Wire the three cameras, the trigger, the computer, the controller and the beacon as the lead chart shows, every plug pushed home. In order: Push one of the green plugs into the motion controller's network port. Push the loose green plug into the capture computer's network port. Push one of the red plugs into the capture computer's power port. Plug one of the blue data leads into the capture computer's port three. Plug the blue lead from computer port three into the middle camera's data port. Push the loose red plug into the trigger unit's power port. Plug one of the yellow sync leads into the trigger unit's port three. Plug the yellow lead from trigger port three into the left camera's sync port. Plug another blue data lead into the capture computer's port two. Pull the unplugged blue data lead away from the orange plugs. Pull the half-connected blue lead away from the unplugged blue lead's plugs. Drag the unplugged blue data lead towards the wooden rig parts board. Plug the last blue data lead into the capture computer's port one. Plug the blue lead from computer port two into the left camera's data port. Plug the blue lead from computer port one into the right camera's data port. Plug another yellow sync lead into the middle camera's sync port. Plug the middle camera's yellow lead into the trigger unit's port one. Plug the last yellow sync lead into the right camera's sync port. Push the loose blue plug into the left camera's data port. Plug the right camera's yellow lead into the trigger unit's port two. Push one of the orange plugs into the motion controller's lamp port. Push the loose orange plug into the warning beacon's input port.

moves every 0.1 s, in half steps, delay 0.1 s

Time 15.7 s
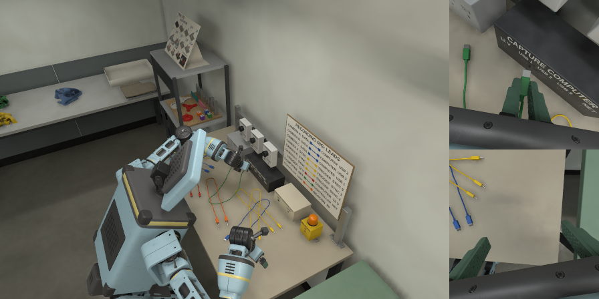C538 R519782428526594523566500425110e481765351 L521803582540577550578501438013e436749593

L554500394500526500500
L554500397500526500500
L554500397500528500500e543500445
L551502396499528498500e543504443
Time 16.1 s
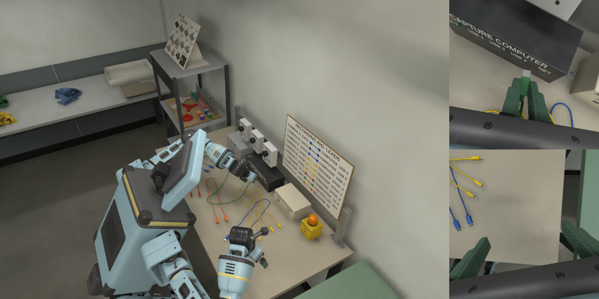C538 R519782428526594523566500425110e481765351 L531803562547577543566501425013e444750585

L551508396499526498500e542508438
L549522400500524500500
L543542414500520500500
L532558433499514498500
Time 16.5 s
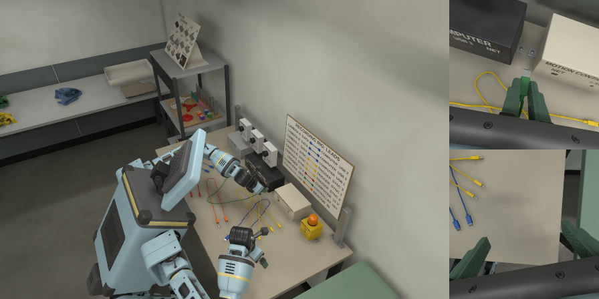C538 R519783428526594523566500425110e481764351 L543807538555577532549501413013e455754568

L520550459499508498500
L512530477500504500500
L505512490
L500506497500502500500
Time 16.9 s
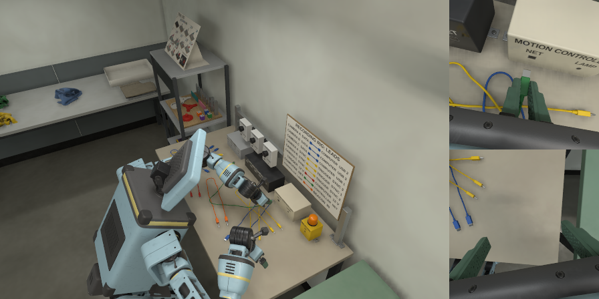C538 R519782428526594523566500425110e481764351 L547815530557577529544500410013e458760563

hold
hold
hold
hold
L515504506
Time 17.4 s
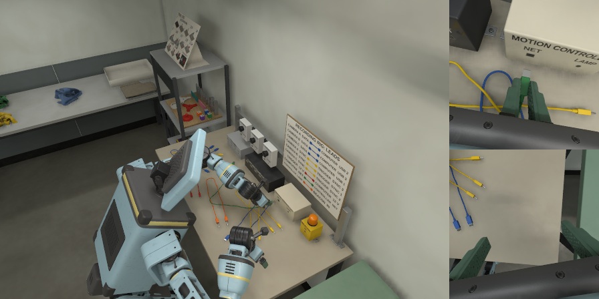C538 R519782428526594523566500425110e481764351 L547816529557577528544500410013e458760563

L527508511e507506484
L527510511498500501500
L523504509
L519502507
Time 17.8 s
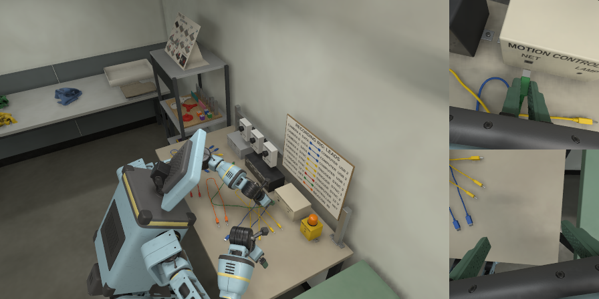C538 R519783428526594523566500425110e481764351 L552817531557578528544500410013e459762560

L516502507
L519502510502500499500
L522502513502500496500
L524504513503500495500
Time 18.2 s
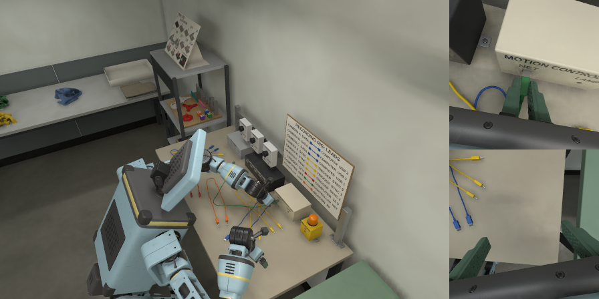C538 R518782428526594523566500425110e481764351 L556817533557577528544500410013e460763558

L524504513
L520504512502500496500
L516504510
hold
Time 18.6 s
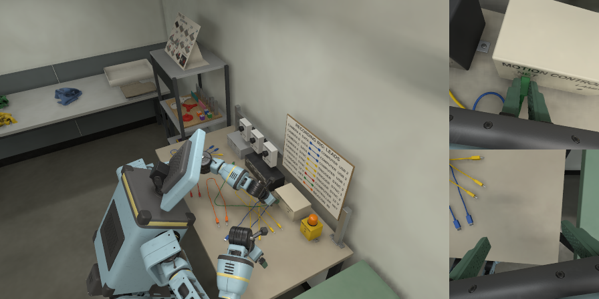C538 R518782428526594523566500425110e481764351 L557818534558576529544501410013e461764557

hold
L510502505
L504500502500500497500
L500500500500500500500
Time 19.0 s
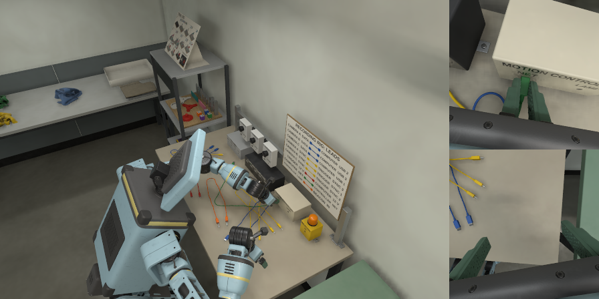C538 R518782428526594523566500425110e481764351 L557818534558576529544501410013e460764557

L499498498
L497498497
hold
hold
L497498497500500500516
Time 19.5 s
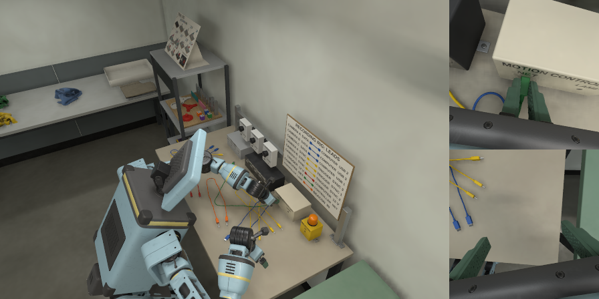C538 R519783428526594523566500425110e481764351 L557818534558576529544501410013e460764557

hold
hold
hold
L496496498
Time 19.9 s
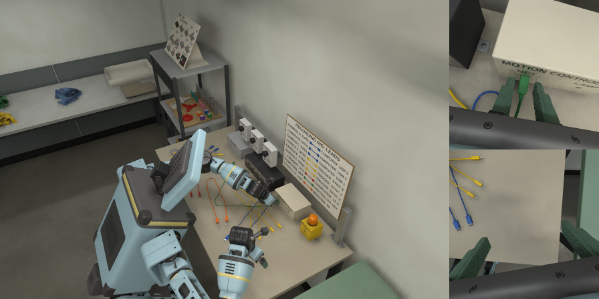C538 R518782428526594523566500425110e481764351 L557817533558576529544501410029e460764557

L488486495
L477474488e495474512
L469466485e492464515
L469468485
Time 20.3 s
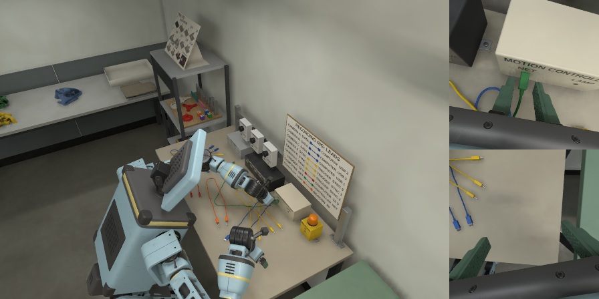C538 R519783428526594523566500425110e481765351 L554814532558576529544501410029e460761559

L478476490
L488490495
L496496498
hold
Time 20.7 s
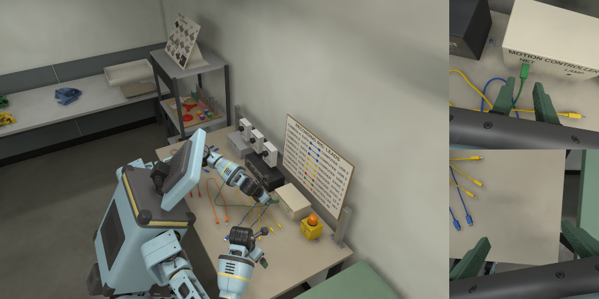C538 R519783428526594523566500425110e480764351 L549809530558576529544501410029e458756562

hold
L488492510498496501500
L474484528498490501500
L460486558499484498500
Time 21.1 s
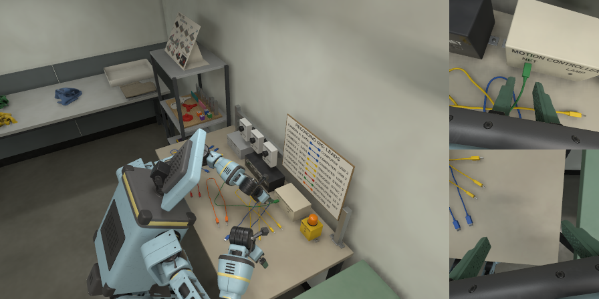C538 R519782428526594523566500425110e481764351 L546808532556577531547500412029e457755564

L449494585500478500500e465480564
L445500599500474500500e462484566
L442500599500472500500e459488563
L442500599500472500500e458488559
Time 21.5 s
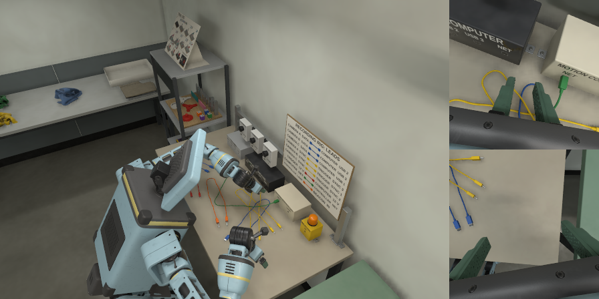C538 R519782428526594523566500425110e481764351 L535807552551576540562499422029e449752578

L442500599501472502500
L442500599501472502500
L442500599500474500500e452498554
L442500599500474500500e452496549
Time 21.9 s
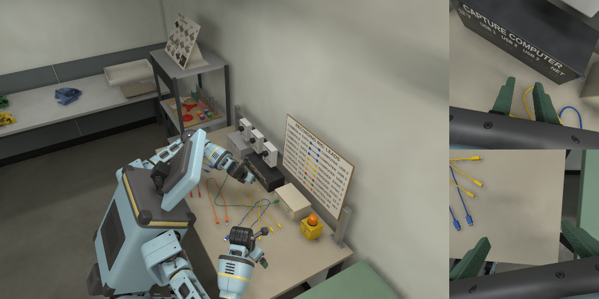C538 R519782428526594523566500425110e480764351 L523807573542576549577500436029e439751591

L442500599500472500500e451496544
L442502599500472503500e451502541
L442500599501474502500e446500541
L441502597500474500500e446500538
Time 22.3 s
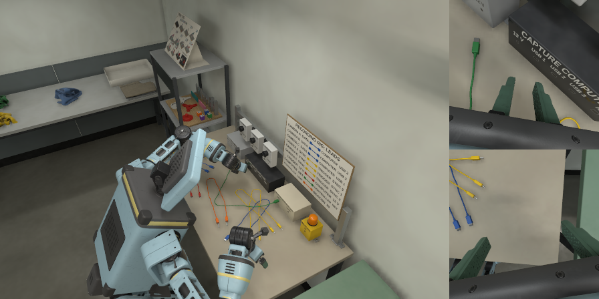C538 R519783428526594523566500425110e480764351 L512807591532577556587500450029e431750598

L441506594500474500500
L447518586500478500500
L456532574501486502500
L470526551501492502500
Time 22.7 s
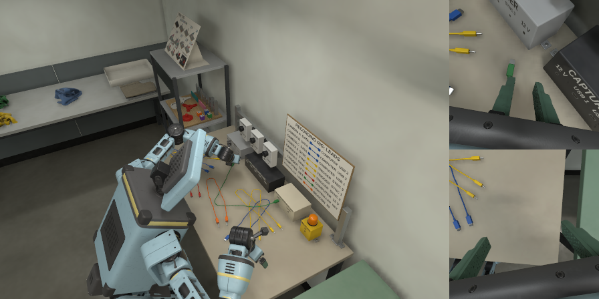C538 R519782428526594523566500425110e481764351 L500811613522577561594500466029e418753608

L484518527500496500500
L493508511e494498502
hold
hold
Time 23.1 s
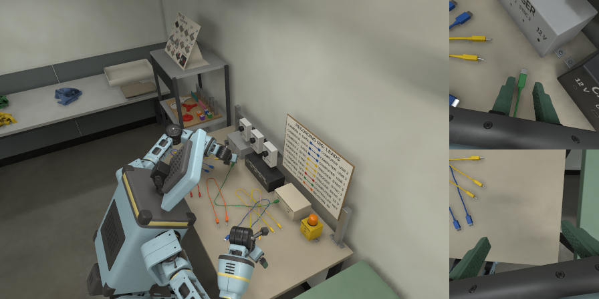C538 R519782428526594523566500425110e481764351 L497813617521576561595500468029e416754609

hold
L501518504
L503536510500502500500
L503544513500504500500
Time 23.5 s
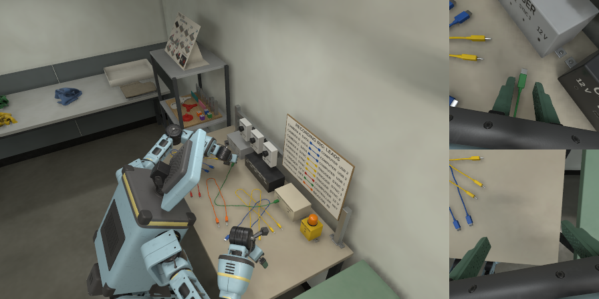C538 R519782428526594523566500425110e481764351 L498817618521577561594500467029e416756609

L504538515
L502532512500502500500
L502524509
L502520509
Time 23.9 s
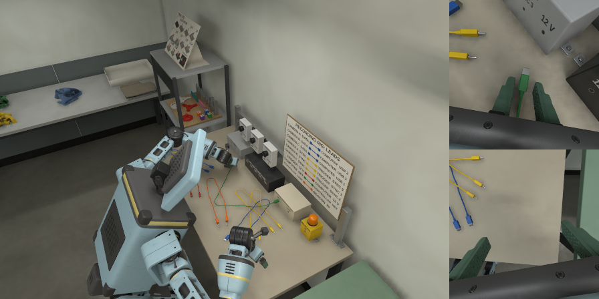C538 R519782428526594523566500425110e481764351 L498824620522577560594500466029e416760609

L502518506
L501512502
hold
hold
L500504500498500501471
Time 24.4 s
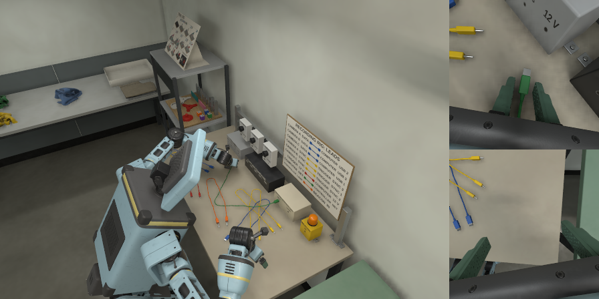C538 R518782428526594523566500425110e481764351 L499826621522576561594500466028e417761609

hold
hold
L497504503501500502500
hold
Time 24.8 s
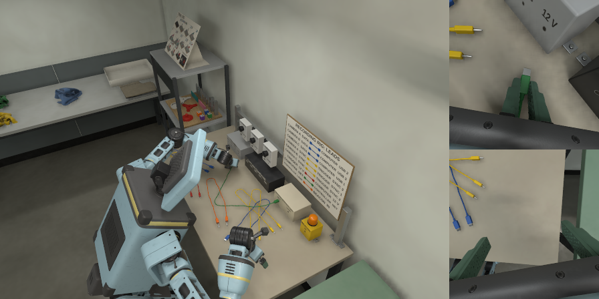C538 R519783428526594523566500425110e481764351 L499826621522577560594500466013e417761609

hold
L503486495500502500500e503486497
L508464485500504500500e500476497
L518432472500508500500e502464493
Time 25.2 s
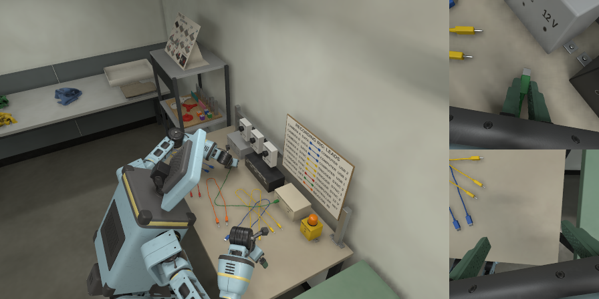C538 R519782429526594523566500425110e481764351 L499824620523576561594500465013e417758609

L523414459498514501500e507456489
L533414443498520501500
L543432427500526500500
L550462413500530500500
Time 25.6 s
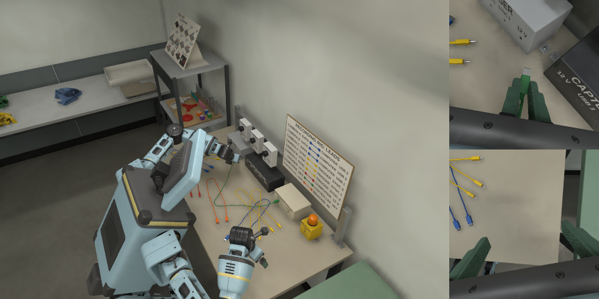C538 R518782428526594523566500425110e481764351 L505807610530577557589500454013e419750606

L555484404500534500500e539490475
L558496398500536500500e545492470
L558498398500538500500e544492468
L558500398499538498500e544500468
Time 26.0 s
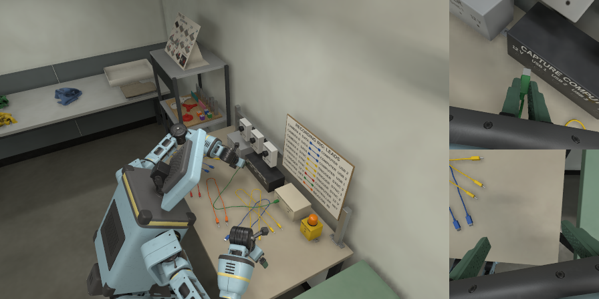C538 R519783428526594523566500425110e481764351 L517803589543577548574501433013e429749600

L556500400499536498500e546500464
L555504398500536500500e544502462
L553510402500536500500e544510462
L543536430499526498500e536524472
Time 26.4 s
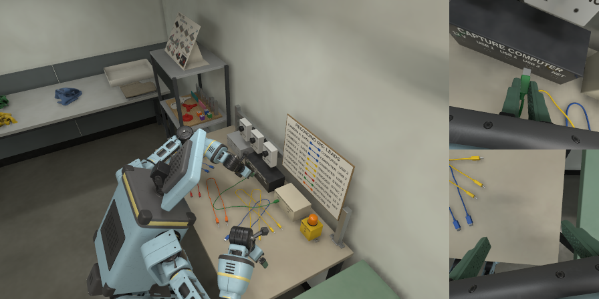C538 R519782428526594523566500425110e481764351 L528804567554577535553501415013e438749591

L529562463499516498500e527534482
L517562489
L506540498
L501516502
